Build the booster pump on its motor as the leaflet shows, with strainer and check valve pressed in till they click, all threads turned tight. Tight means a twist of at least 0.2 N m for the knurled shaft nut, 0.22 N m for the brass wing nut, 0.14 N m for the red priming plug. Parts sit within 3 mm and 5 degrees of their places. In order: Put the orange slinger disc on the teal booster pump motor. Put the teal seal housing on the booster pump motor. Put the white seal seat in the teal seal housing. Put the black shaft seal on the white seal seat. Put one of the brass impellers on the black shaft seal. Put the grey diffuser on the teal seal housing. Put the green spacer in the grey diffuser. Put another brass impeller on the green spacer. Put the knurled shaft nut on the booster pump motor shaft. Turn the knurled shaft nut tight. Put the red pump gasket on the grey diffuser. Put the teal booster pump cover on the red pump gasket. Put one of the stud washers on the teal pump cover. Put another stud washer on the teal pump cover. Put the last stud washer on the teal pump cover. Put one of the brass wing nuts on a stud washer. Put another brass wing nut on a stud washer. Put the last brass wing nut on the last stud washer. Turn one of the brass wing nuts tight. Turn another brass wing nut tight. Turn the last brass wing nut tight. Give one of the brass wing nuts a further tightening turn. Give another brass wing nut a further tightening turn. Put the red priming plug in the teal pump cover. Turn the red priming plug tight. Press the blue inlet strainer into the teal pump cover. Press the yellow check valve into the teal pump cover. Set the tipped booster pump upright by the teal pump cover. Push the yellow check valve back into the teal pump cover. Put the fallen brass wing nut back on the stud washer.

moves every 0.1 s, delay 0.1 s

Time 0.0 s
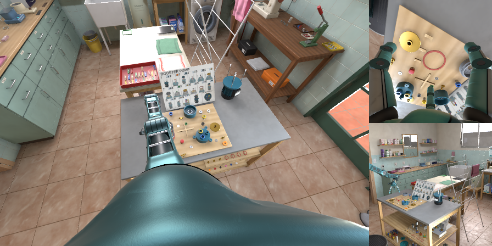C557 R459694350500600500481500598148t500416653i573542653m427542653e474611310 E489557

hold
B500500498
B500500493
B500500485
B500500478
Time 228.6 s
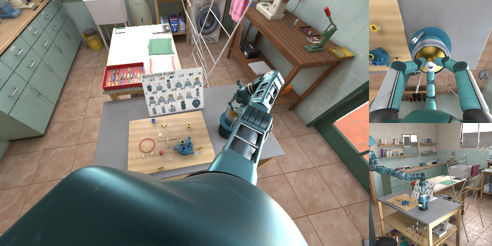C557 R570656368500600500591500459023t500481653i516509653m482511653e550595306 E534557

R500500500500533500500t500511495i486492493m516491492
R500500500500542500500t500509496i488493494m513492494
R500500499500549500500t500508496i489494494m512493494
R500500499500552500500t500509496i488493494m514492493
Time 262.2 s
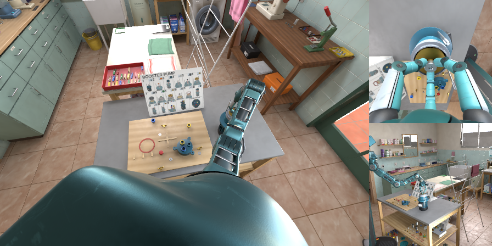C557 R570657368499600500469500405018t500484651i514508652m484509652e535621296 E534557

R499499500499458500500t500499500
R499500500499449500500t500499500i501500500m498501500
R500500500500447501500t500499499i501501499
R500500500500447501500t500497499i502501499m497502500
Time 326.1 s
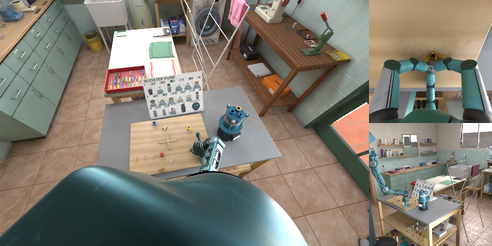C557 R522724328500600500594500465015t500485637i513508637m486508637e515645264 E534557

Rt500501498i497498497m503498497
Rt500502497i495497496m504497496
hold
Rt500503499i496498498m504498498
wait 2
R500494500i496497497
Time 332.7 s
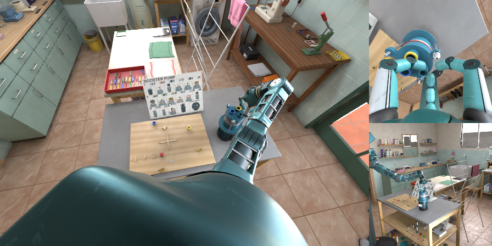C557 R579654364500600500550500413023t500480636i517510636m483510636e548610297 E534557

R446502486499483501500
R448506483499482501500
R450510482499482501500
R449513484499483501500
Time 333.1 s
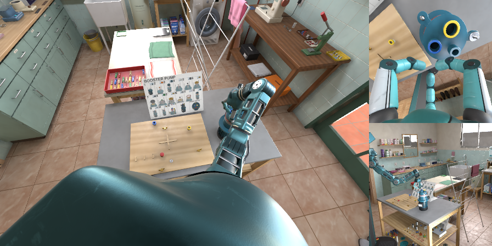C557 R557654358500600501569500428023t500480636i517510636m483510636e538622293 E534557

R447510490499485500500
R445505497499486500500
R444503500499487501500
R445504501500487501500
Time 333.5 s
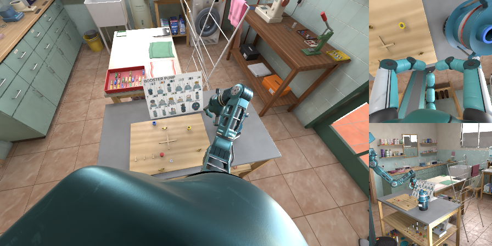C557 R535657354501600500584499445023t500480636i517510636m483510636e526630290 E534557

R447509498500486501500
R449514494500485501500
R453521488500484500500
R457527484500482500500
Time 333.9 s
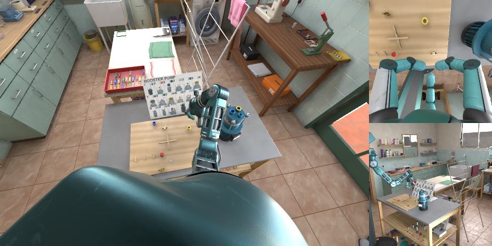C557 R512661353500600500593500463023t500480636i517510636m483510636e516633289 E534557

R463533480500482501500
R469537478500482501500
R474540475500482501500
R476541473500481500500
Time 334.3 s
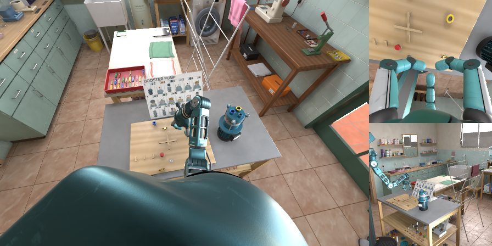C557 R496674345500600500599500489023t500480636i517510636m483510636e508639281 E534557

R478541473500481500500
R479542473500482500500
R481543472500483501500
R482543472500483501500
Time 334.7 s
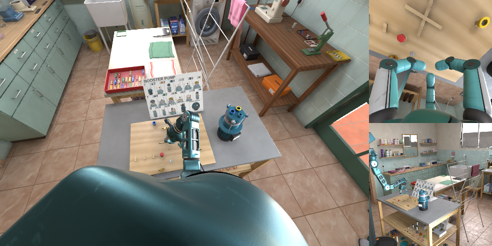C557 R486692333501600500599499517023t500480636i517510636m483510636e504643271 E534557

R484542472500483500500
R485539474500484500500
R488531479500487500500
R492521486500491500500
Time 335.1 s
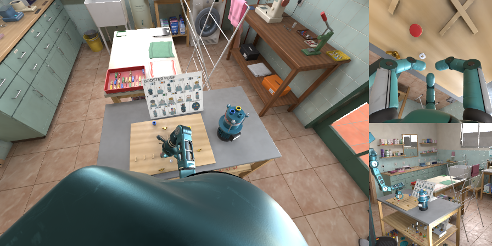C557 R479710321500600500591500540023t500480636i517510636m483510636e502646263 E534557

R496511493500495501500
hold
R500500499
hold
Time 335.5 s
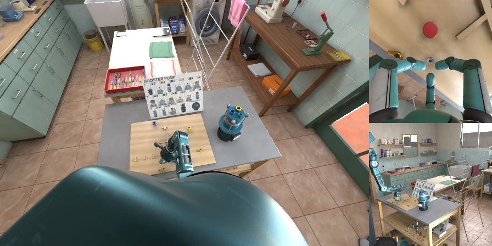C557 R477716318500600500588500548023t500480636i517510636m483510636e502646262 E534557

R500501500t500497500i502501500m498501500
R500510500
R500518500t500498500
R500519500
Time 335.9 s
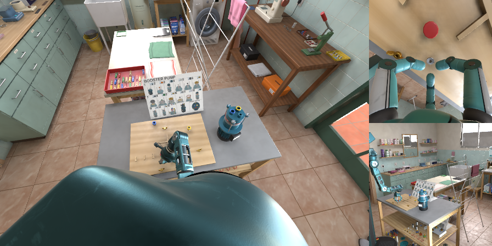C557 R476718318499600500588500548026t500478636i518511636m482511636e502646262 E534557

R500515501
R500508501
R500502500
R500500499500500499500
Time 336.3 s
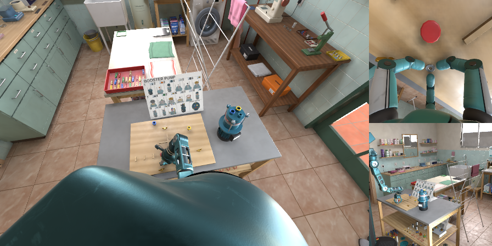C557 R476724318500600500588500548027t500478636i519511636m481511636e501645264 E534557

hold
R500500500
Rt500503500i498499500m502499500
Rt500505500i496498500m504498500
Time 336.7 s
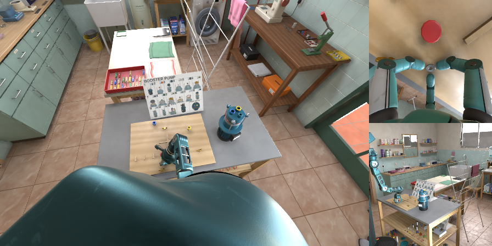C557 R476724317500600500588500548027t500478636i519511636m481511636e501645264 E534557

Rt500505500
Rt500504500i496498500m504498500
Rt500503500i496498500m504498500
Rt500503500i496498500m504498500
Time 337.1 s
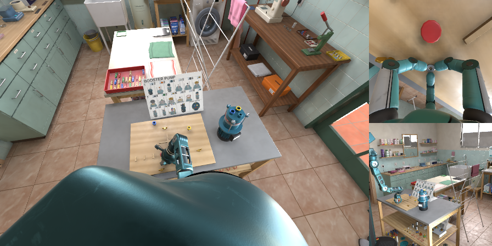C557 R476724317500600500588500548018t500483636i515509636m485509636e501645264 E534557

Rt500504500i496498500m504498500
Rt500499500i499500500m501500500
Rt500501498i497498497m503498497
Rt500502498i496497496m505497496
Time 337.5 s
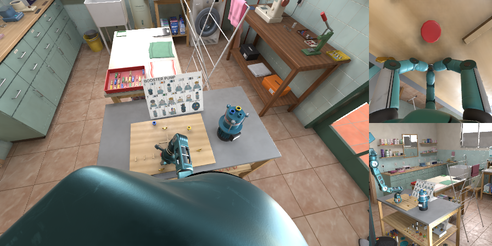C557 R476724318500600500588500548014t500485637i513508637m487508637e501645264 E534557

Rm504498497
hold
hold
R501494501500501500500
R503486502500502500500
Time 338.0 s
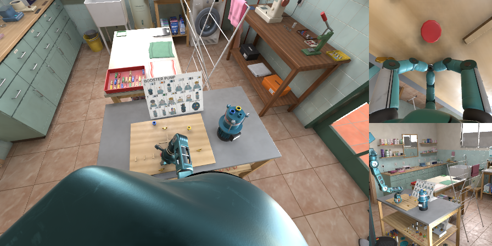C557 R476724318500600500588500548014t500484636i513508636m487508636e501645264 E534557

R512477505500506501500
R521471509500511500500
R529465513500515500500
R533462515500518500500
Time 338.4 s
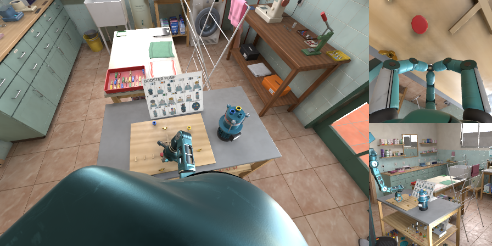C557 R481715320500600500592500540014t500484636i513508636m487508636e503646262 E534557

R535460517499519500500
R536459518499519500500
R536460518500519499500
R536461519500519499500
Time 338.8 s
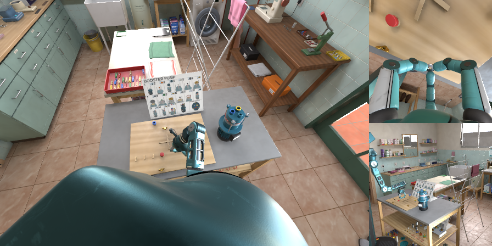C557 R496698327499600500599501514014t500484636i513508636m487508636e507646264 E534557

R536462520500519499500
R536462523500519500500
R535464526500519500500
R534466530500519499500
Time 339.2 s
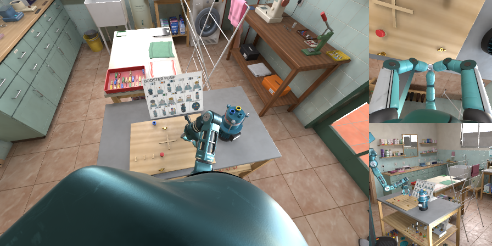C557 R511682335499600500599501486014t500484636i513508636m487508636e513643271 E534557

R532465530500519499500
R531464530500519500500
R531464531500518500500
R532467531500518500500
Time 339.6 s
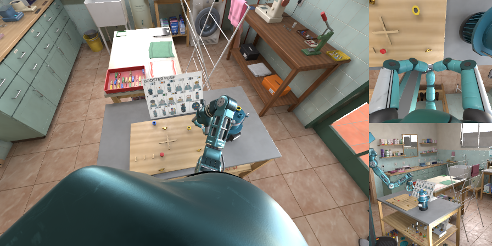C557 R525666348500600500591500459014t500484636i513508636m487508636e521635284 E534557

R534474532500519500500
R537482532500519499500
R539490534500519499500
R541496535501519499500
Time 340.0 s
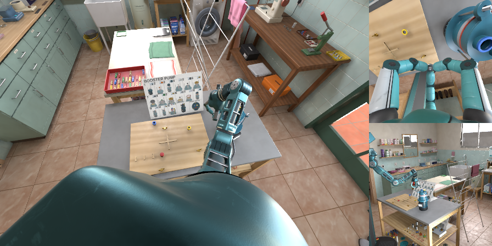C557 R539655362499600499576500435014t500484636i513508636m487508636e529624295 E534557

R542501535501519499500
R540504533501517499500
R533505527501514499500
R523504519501510499500
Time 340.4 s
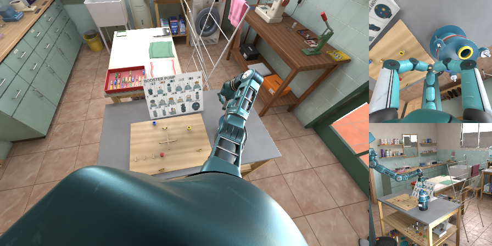C557 R556655376499600499556499417014t500484636i513508636m487508636e538609305 E534557

R511502510
R503501503
R500501500
R500501500501500500500
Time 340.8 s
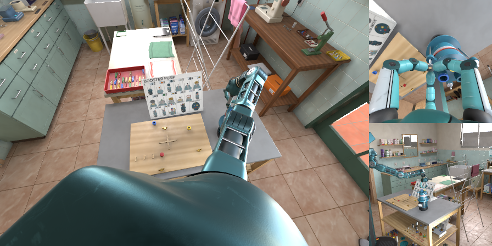C557 R563656381500600499548499412014t500484636i513508636m487508636e541601308 E534557

hold
R500501500
R500505500
R500510499
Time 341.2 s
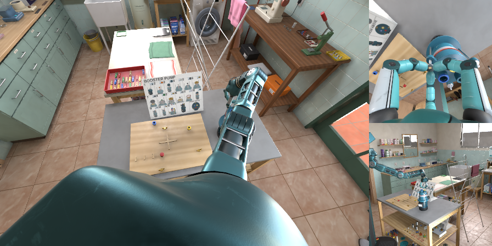C557 R563656382500600500548500412014t500484636i513508636m487508636e541602308 E534557

R500511499
R500509500
hold
hold
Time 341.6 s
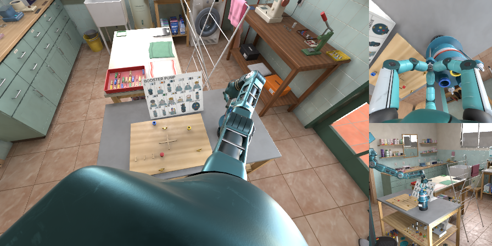C557 R563660381500600500548500412014t500484636i513508636m487508636e541602308 E534557

hold
hold
R499505499
R500509499
R500507500
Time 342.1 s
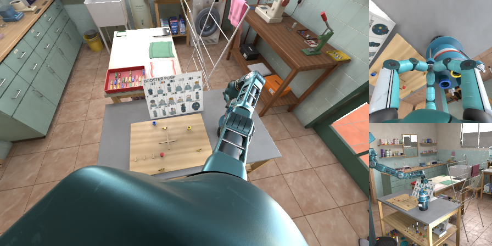C557 R563661381500600500548500412014t500484636i513508636m487508636e541603307 E534557

hold
hold
hold
Rt500501499i498499499m502498498
Rt500500501i499500500m501500500
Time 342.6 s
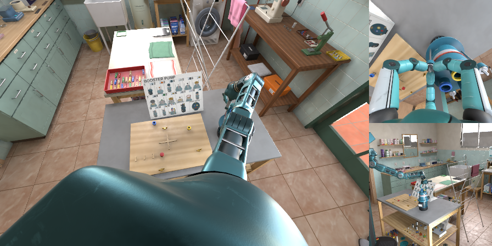C557 R563663381500600500548500412014t500484636i513508636m487508636e541602308 E534557

Rt500499500i501501500m499501500
Rt500498500i502501500m498501500
Rt500497500i503502500m497502500
Rt500496500i504502500m496502500
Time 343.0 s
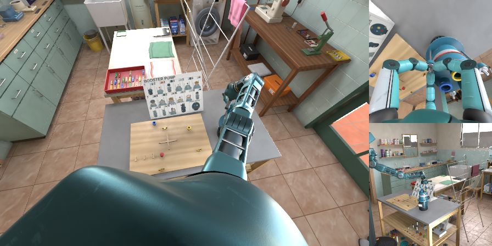C557 R563663381500600500548500412015t500484636i514508636m486508636e541602308 E534557

hold
hold
hold
hold
R500494500
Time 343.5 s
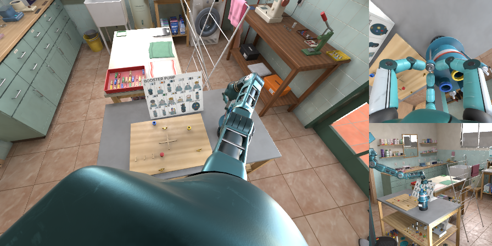C557 R563663381500600500548500412024t500480636i517510636m483510636e541602308 E534557

R500483500
R490480500500499500500
R472486500500496500500
R456495500500493500500
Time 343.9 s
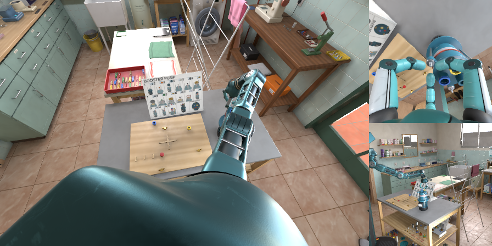C557 R561657382500600500549501413024t500480636i517510636m483510636e540603307 E534557

R449502500500491500500
R447507500499491500500
R447511499499491500500
R448514498500491500500
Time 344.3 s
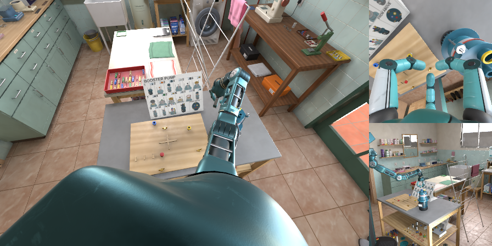C557 R544657381500600501557501418024t500480636i517510636m483510636e529612306 E534557

R449517497500491500500
R450517497500490501500
R450517497500490501500
R449515498500490500500
